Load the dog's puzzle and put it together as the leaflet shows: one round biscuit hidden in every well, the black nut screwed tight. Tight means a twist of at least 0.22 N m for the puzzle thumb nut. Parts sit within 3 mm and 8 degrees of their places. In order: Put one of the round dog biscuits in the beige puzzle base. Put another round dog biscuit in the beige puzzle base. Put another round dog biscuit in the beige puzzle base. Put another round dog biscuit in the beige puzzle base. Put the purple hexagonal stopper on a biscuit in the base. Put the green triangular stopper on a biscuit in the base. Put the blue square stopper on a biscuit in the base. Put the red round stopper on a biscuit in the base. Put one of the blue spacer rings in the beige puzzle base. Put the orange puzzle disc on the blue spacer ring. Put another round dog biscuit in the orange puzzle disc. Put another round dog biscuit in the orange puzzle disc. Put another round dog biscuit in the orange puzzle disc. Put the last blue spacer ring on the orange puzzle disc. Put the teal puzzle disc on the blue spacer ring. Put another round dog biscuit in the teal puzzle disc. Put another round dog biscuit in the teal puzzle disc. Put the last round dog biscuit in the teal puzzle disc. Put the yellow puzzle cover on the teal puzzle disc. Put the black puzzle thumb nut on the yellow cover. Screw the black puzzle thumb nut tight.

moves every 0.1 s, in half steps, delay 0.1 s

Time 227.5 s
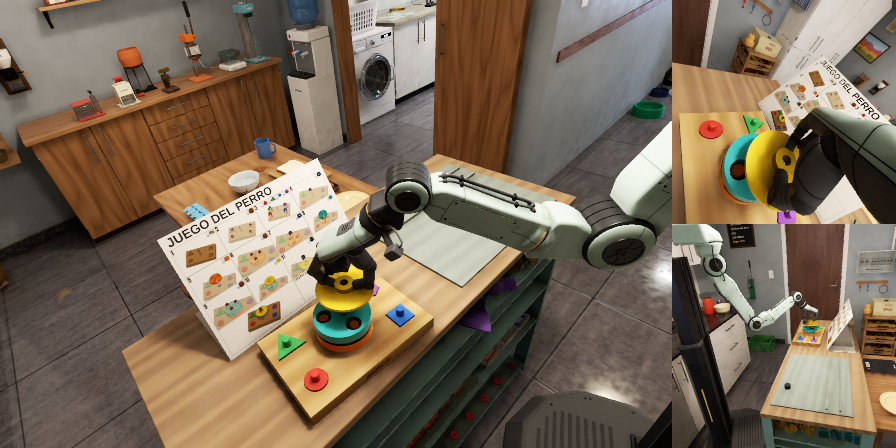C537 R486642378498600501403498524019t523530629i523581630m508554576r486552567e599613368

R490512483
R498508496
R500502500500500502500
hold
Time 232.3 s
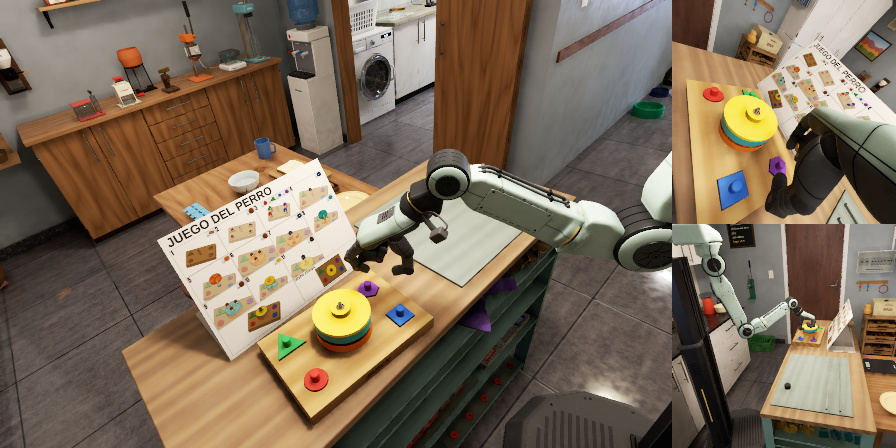C537 R509647393499600500402499522027t522524628i522589630m508552589r487549580e616619370

R601518578
R601518580
R603518580
R603520580
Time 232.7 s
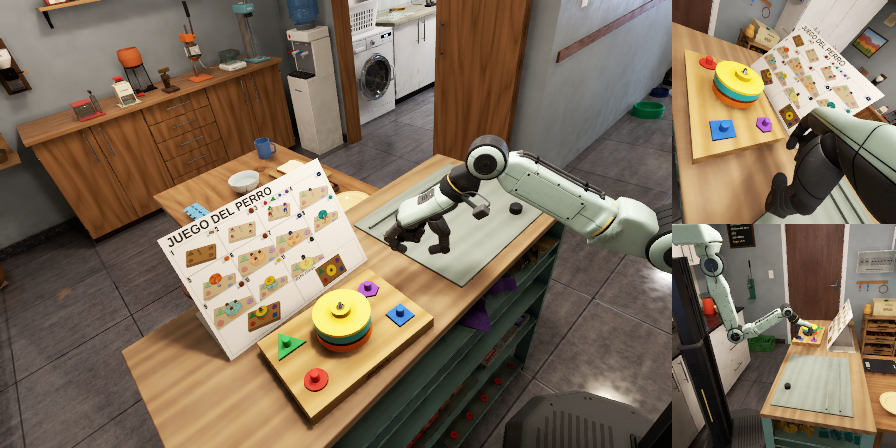C537 R531650410499600500402499522027t522524628i522589630m508552589r487549580e632622369

R601518578
R598518576
R598518576
R598518576
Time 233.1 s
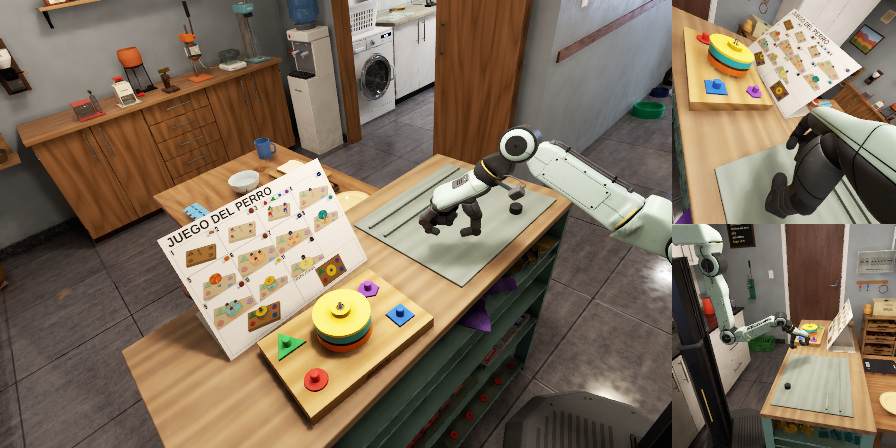C537 R553654427498600500402499522027t522524628i522589630m508552589r487549580e640622366

R596518576
R596518576499498496500
R598516576
R599518578
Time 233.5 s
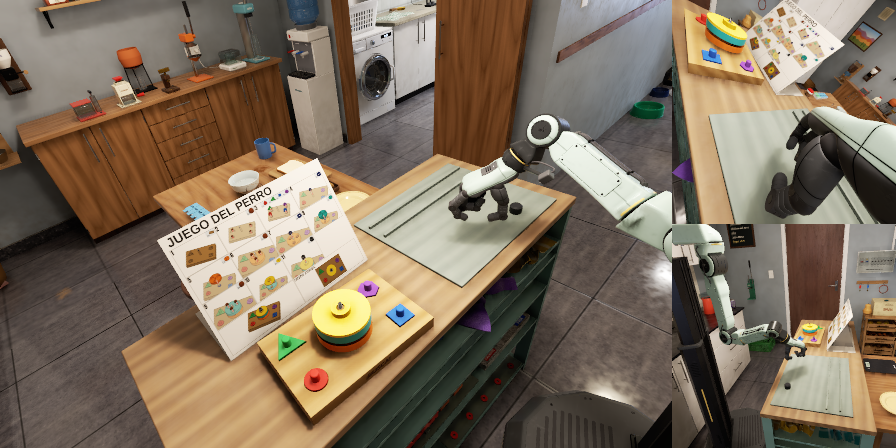C537 R575657443499600500402499521027t522524628i522589630m508552589r487549580e641622366

R601518578
R601518578
R598518576
R583516568
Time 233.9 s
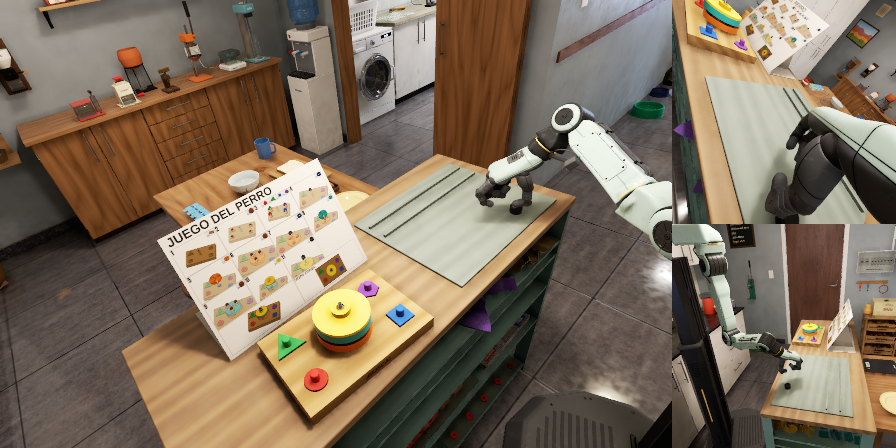C537 R596661459499600500402499521027t522524628i522589630m508552589r487549580e640622374

R567516554
R545514537
R527514521
R511508509
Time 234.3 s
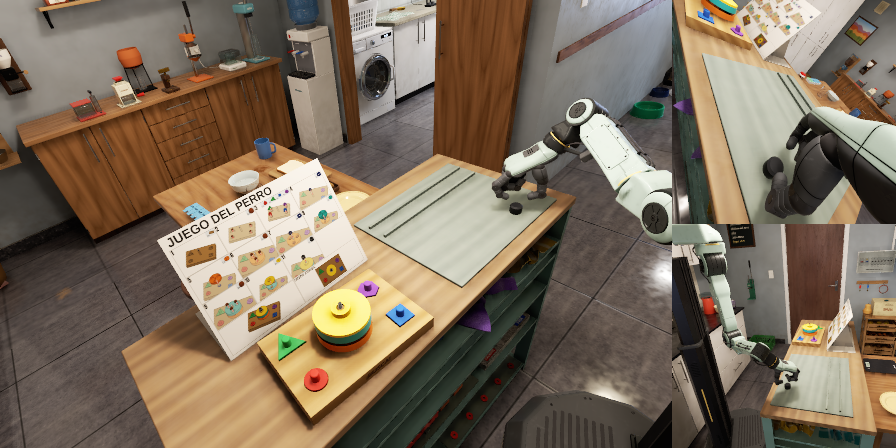C537 R609665469499600499402499521027t522524628i522589630m508552589r487549580e641621383

hold
R500500500
hold
Ri500499500
R496508499t500501500
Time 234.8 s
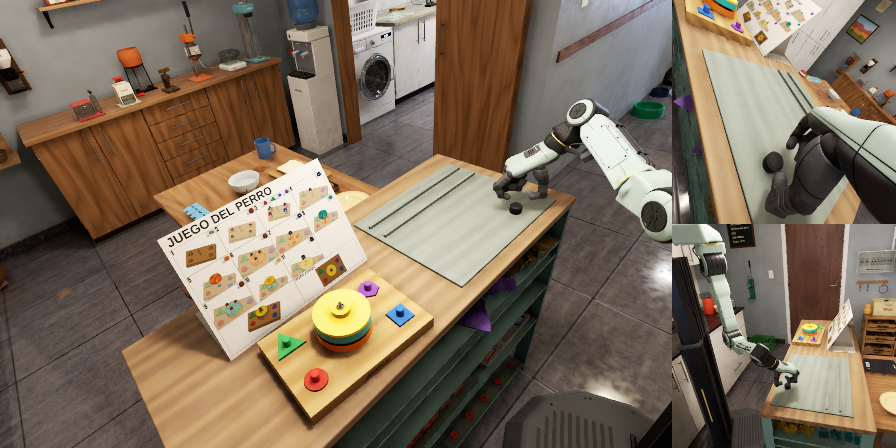C537 R610665470500600500402500521027t522524628i522589630m508552589r487549580e642621384

R487518494t500502500i500498500m500500499r500500499
R487528494m500500501r500499500
R494536497m500501500
R500532500m500500501
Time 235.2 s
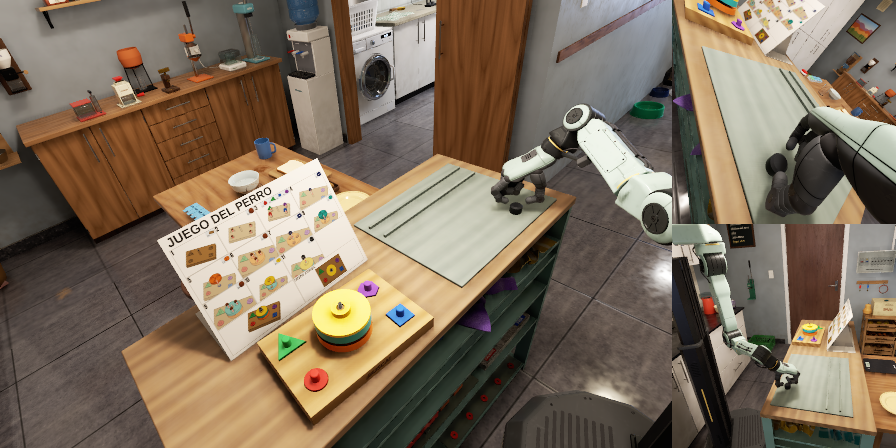C537 R608669469500600500402500521025t522526628i522587630m508552589r487548579e641621383

R500522500t500503500i501497500
R500510500t500504500i501495500r500501500
Rt500504500
R500500500t500503500i500495500
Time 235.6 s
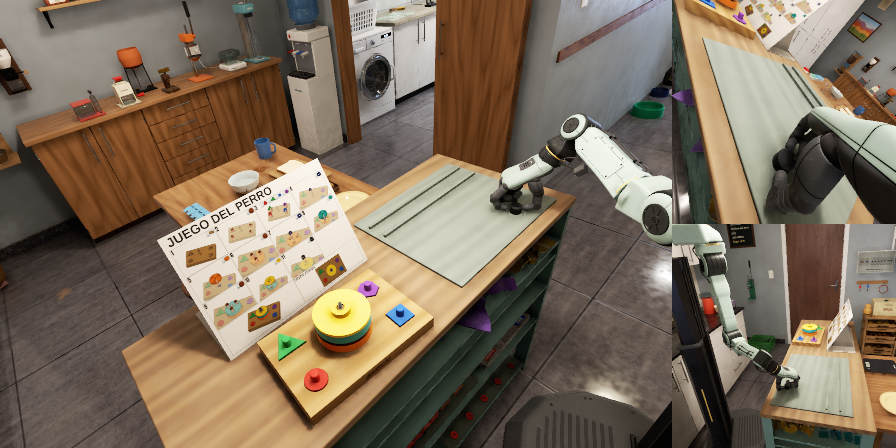C537 R608674469500600500402500521021t522528628i523584630m508552590r487548580e641621382

Ri500495500
Rt500502500
Rt500499500i500499500m500500499
Rt500502499i500497499m500500497r500500497
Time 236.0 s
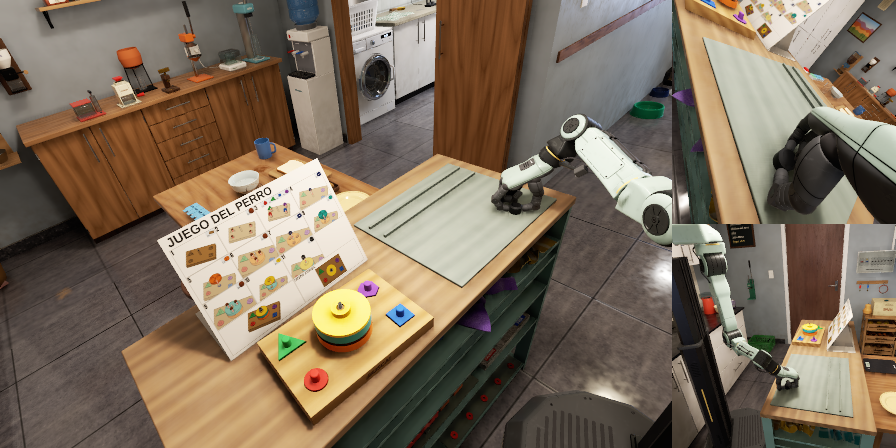C537 R608674469500600500402500521016t522531629i523579630m508552590r487549580e641621382

Rt501506498i501494497m500499496r500500496
Rm500500496
Rt500507498i501492497m500500496r500500497
Rm500500496r500500497
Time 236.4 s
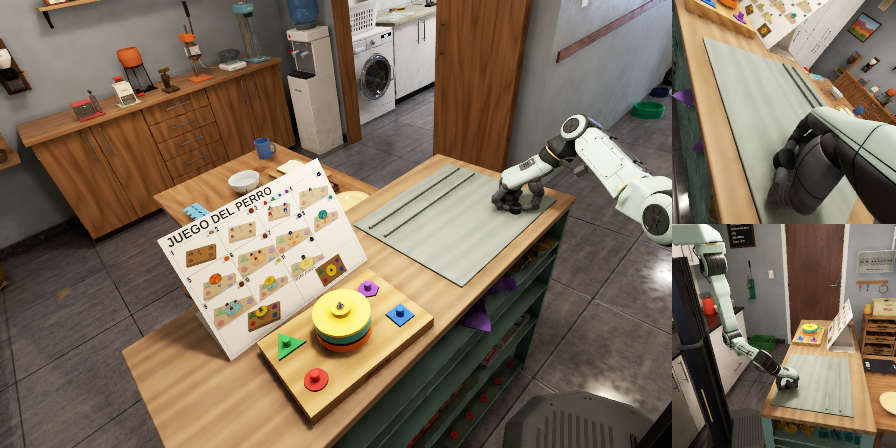C537 R608674469500600500402500521014t523532628i523579630m508552586r487549576e641621382

R498490496500498500500m500500496r500500497
R493474493m500500496r500501497
R475466481500492500500m500500496r500501497
R451464464500484500500
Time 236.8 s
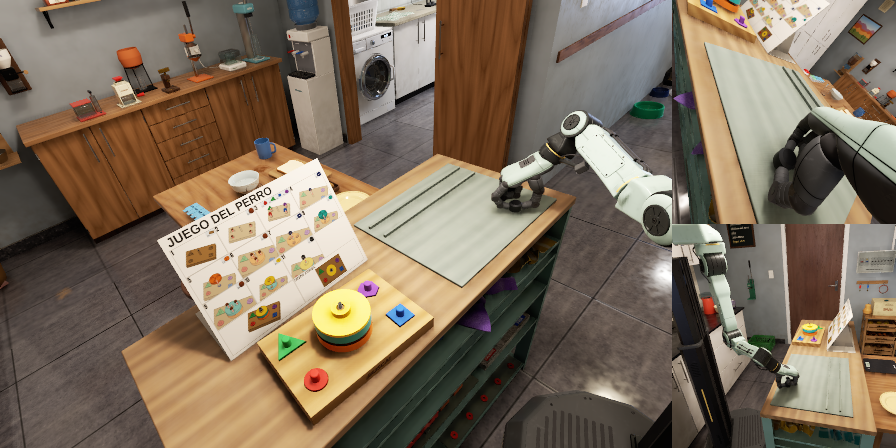C537 R608672468500600500402500520014t523533628i523579630m508552581r487549572e641621382

R428466445500476500500m500501497r500501497
R410472431500468500500
R401476422498466502500
R399476422498466502500m500501499r500501499
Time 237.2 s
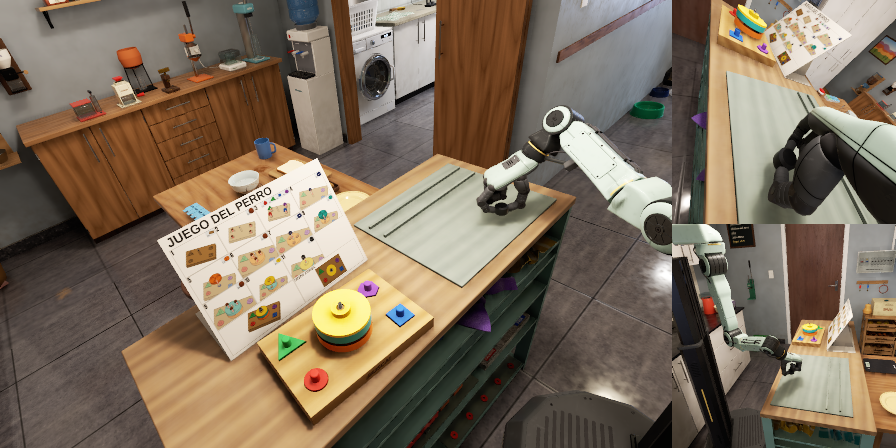C537 R590664455501600501400501500014t523533628i523579630m508553576r487551569e639621378

R399476422498466502500
R399478422498466502500
R399478422498466502500
R399478422498464502500
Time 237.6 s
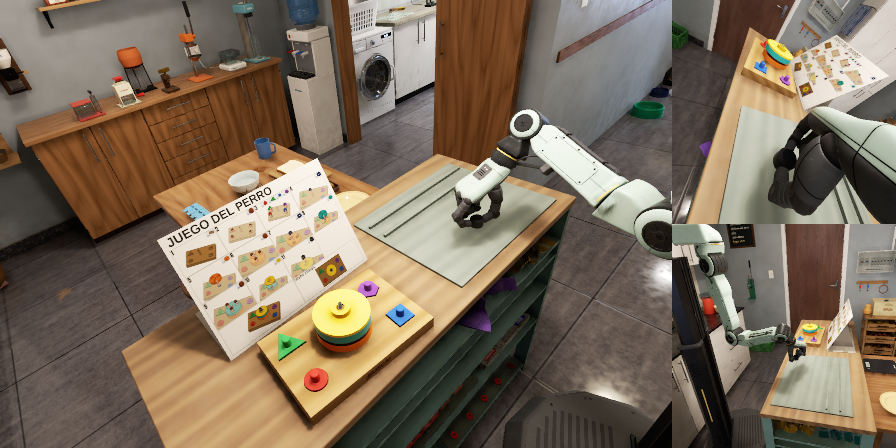C537 R568659438501600501403501474014t523533628i523579630m508554576r487551568e636621377

R397478422498464502500
R397478420498466502500
R399476422498466502500
R399476422498466502500
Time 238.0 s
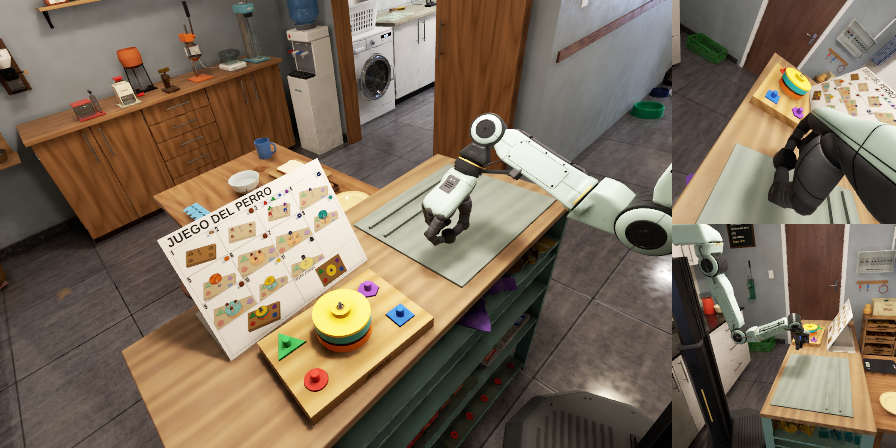C537 R549655423501600501412501453014t523533628i523579630m508554576r487552568e627620380

R397476422498466502500
R397478422496466502500
R397476422496466502500
R397476422498466502500
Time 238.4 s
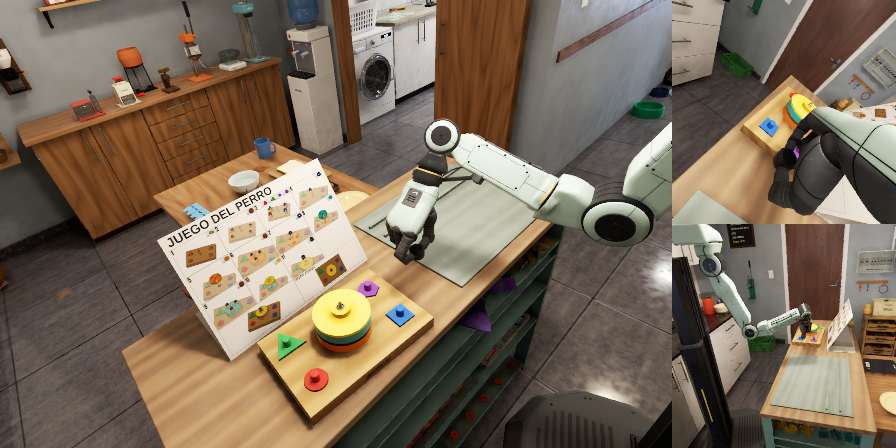C537 R527650407501600501427501431014t523533628i523579630m508554576r487552568e613616384

R399476422498466502500
R399476422498466502500
R399478422500466502500
R402480424500468502500
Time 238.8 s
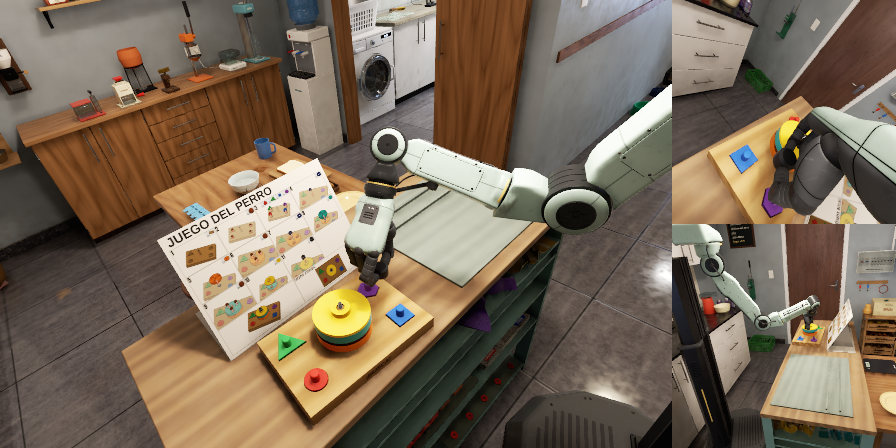C537 R502644387501600500450501413014t523533628i523579630m508554576r487552568e592607385

R415488436498472502500
R431496450498478502500
R456506467498486502500
R478512483500492502500
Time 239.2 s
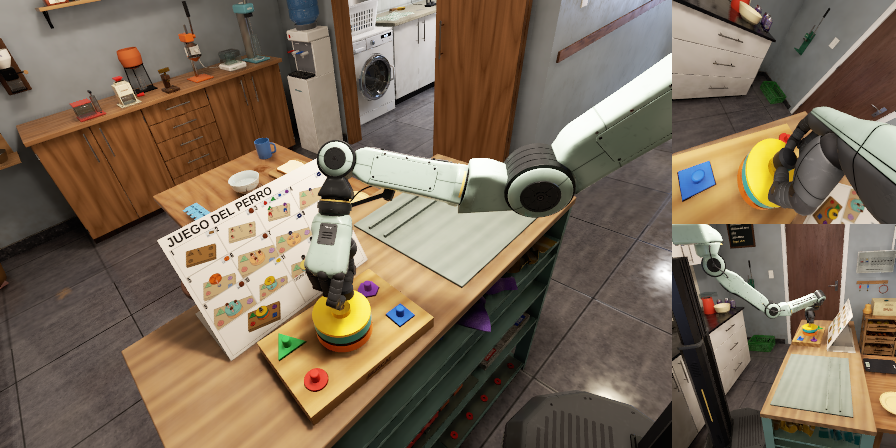C537 R486643375501600500467500406014t523533628i523579630m508554576r487552568e573593383

R491510493
hold
hold
hold
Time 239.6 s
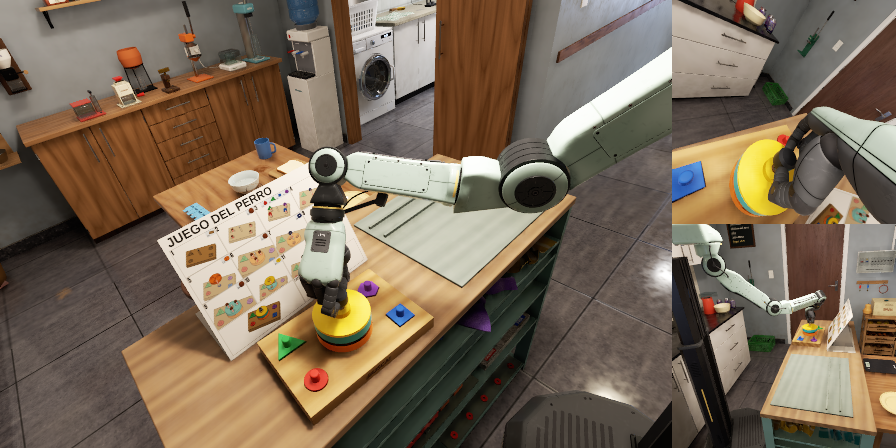C537 R483644373500600500471500404014t523533628i523579630m508554576r487552568e570590382

hold
R498502502
R499504504
R499508506
R501510504
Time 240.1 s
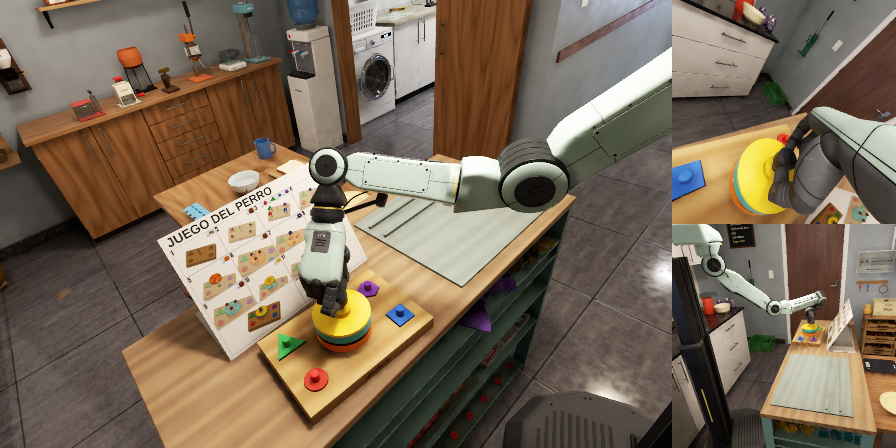C537 R482645373500600500471500404014t523533628i523579630m508554576r487552568e570590383

R500508500
R500508500
R500510500
R500512500
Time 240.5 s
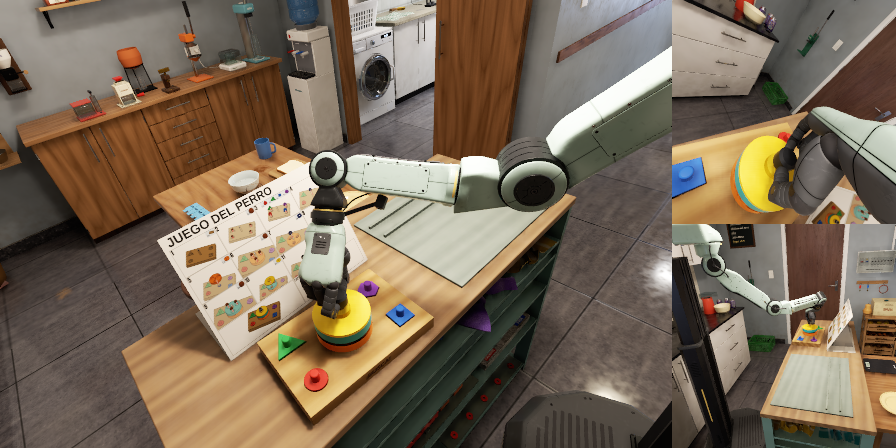C537 R482646374500600500471500404014t523533628i523579630m508554576r487552568e569590383

R500510500
hold
Rt499504498
R502502502500500500500t500505498
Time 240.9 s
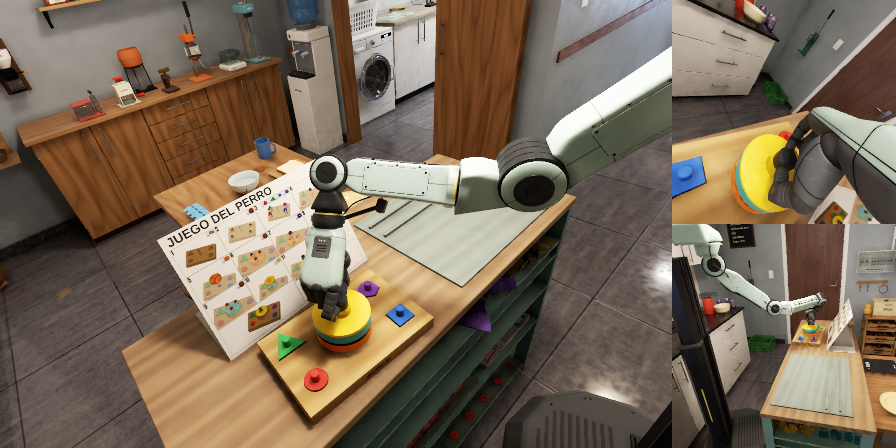C537 R482648373500600500470500404015t523533628i523579630m508554576r487552568e569590383

hold
R502502502500508500500
R502502502500532500500
R502502504500556500500
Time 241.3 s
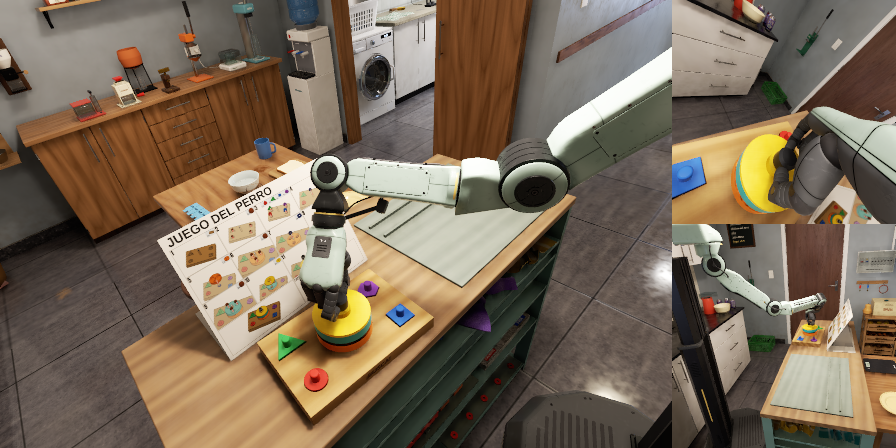C537 R482648373500600500468500405015t523533628i523579630m508554576r487552568e570591383

R502502504502570500500
R502502502502574500500
R502502502500574500500
R502502502500572500500
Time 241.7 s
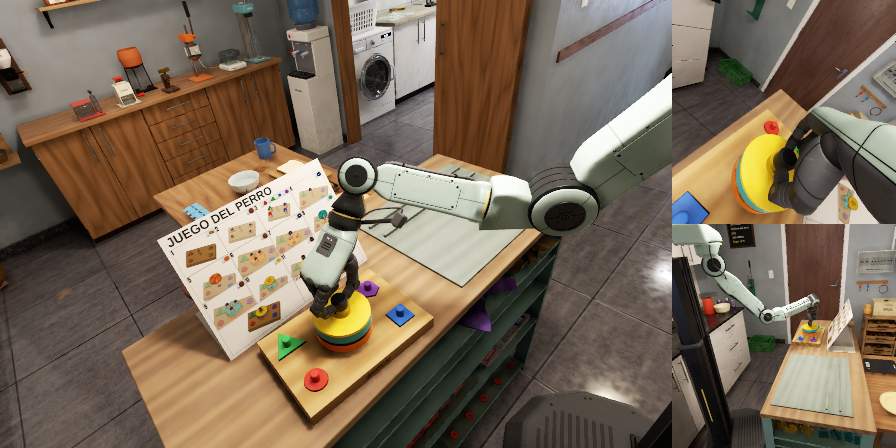C537 R483648374500600500428500431015t523533628i523579630m508554576r487552568e583603378

R502502502500570500500
R502502502500568502500
R502502500502568500500
R502502500502566500500
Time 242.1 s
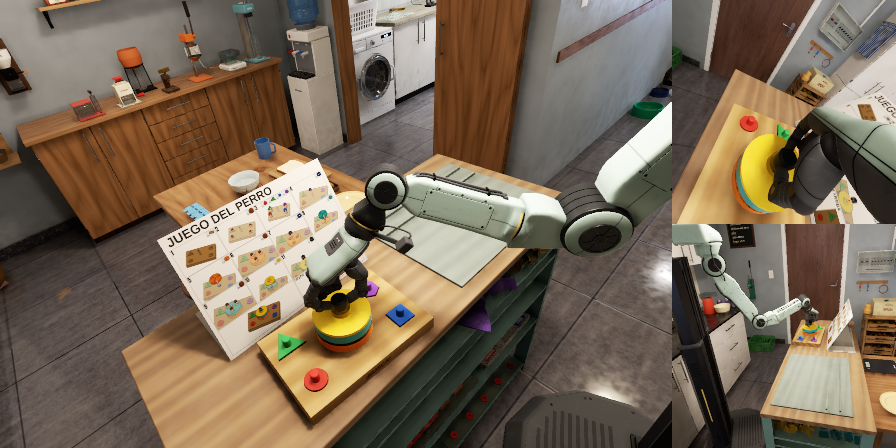C537 R483648374500600499404500471015t523533628i523579630m508554576r487552568e594610372

R502502500500566500500
R502502500500566500500
R502502500502566500500
R500502500502566500500
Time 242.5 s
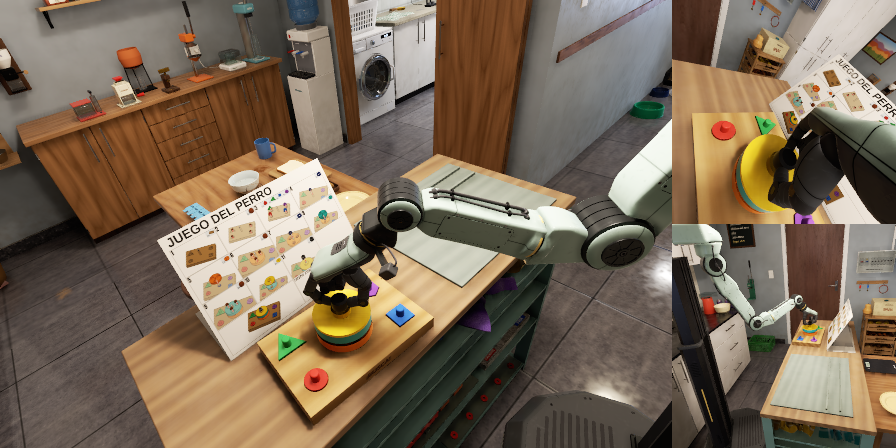C537 R483648374500600499404500526015t523533628i523579630m508554576r487552568e597612367

R500502500500568498500
R500502500500570498500
R500502498502572498500
R500502498502574498500
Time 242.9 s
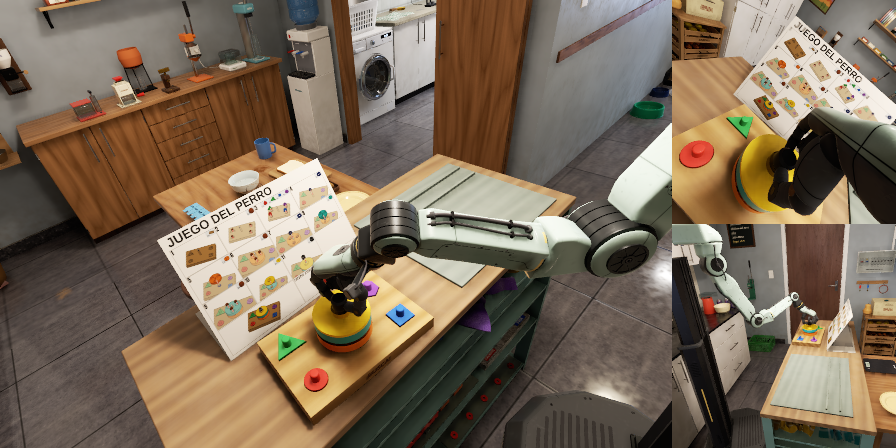C537 R484649374499600499429500570015t523533629i523578630m508554576r487552568e593610361

R500502498500578498500
R500502498500578498500
R498502498500570498500t500503499i501496499
R498500500500558498500t501500500i500499500
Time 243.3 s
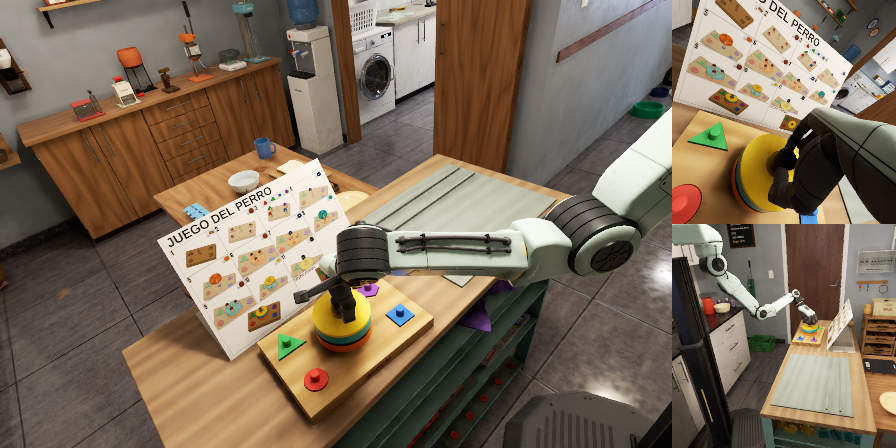C537 R484649374499600500479500598015t523533629i523579630m508554576r487552568e580601356

Rt500499500i500501500
R498500502500490498500
R498500502500456500500t500499500i500501500
R500500502498434500500t501499500i500501500
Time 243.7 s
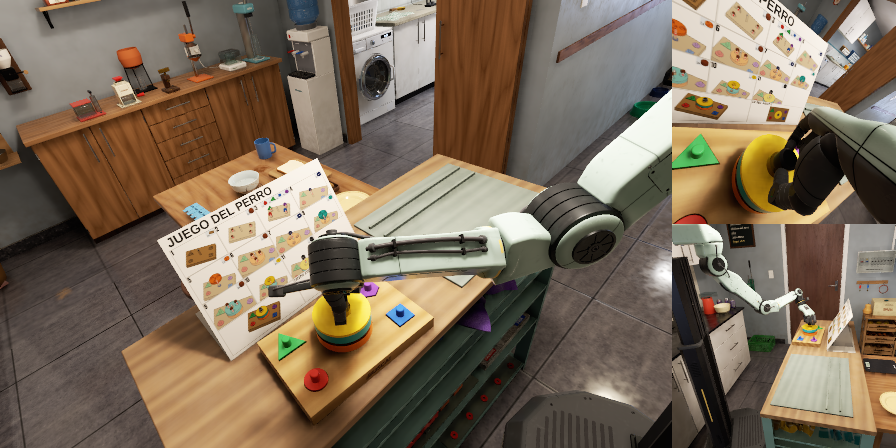C537 R484649373500600500499500600017t522531629i523580630m508554576r487552568e574596355

R501500504498424500500t500496500i499504500
R501498504500422500500t500496500
R498500502500424500500t500496500i500502500
R498500500500424502500t500499500i500501500m500499502r500499502
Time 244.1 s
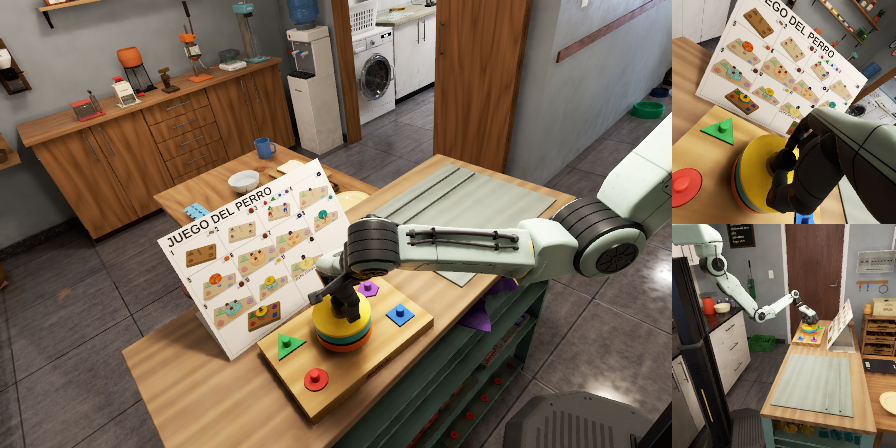C537 R484648374501600500448500586022t523528629i523583630m508554576r487552568e587607359

R498498500498426502500t500501500m500499507r500498506
R498498500498430502500m500498509r500499506
R498498500498432502500m500499508r500499507
R498498500498434502500m500500506r500499506
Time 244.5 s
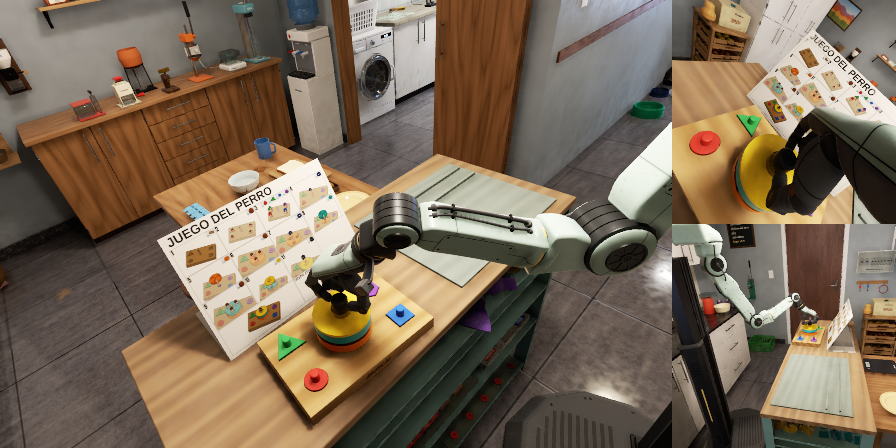C537 R484648374501600500411500546022t523527629i523584630m508552582r487550573e596611364

R496498501498434502500m500501504
R496498501498434500500
R496498501498434500500r500500501
R498498498498434500500m500500501
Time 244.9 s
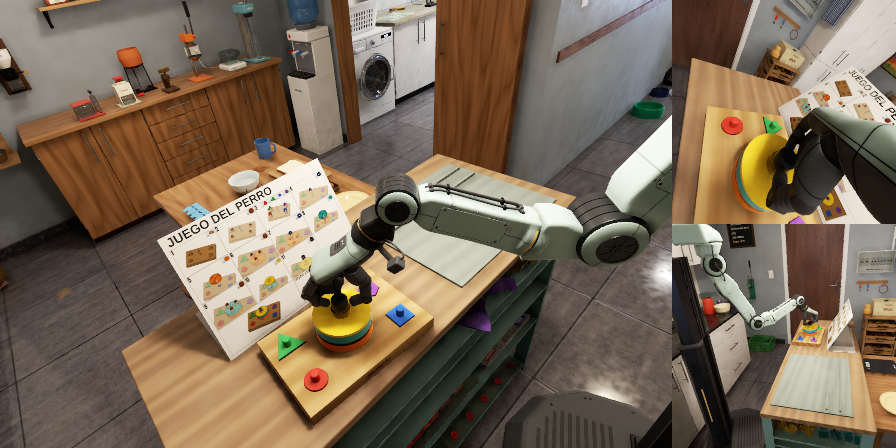C537 R483649374500600501400501498022t523527629i523584630m508553589r487549579e596612370

R498498498498432500500
R496498499498430500500
R496498499498428500500
R498498498498424500500
